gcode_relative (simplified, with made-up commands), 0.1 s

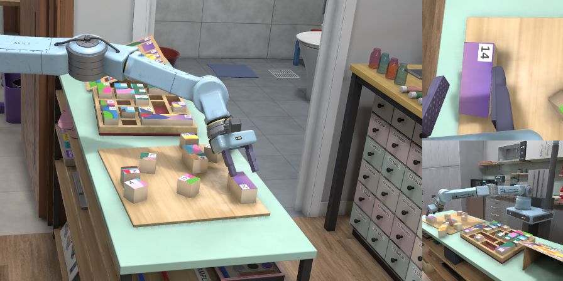R 840 -182 73, 36 -57 -74, -85 -53 -1, 51. Base. Camera 678 -1659 763, 6 92 -39, 99 -3 10

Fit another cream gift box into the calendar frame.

G91 G1 X0.3 Y0.6 Z-3.3
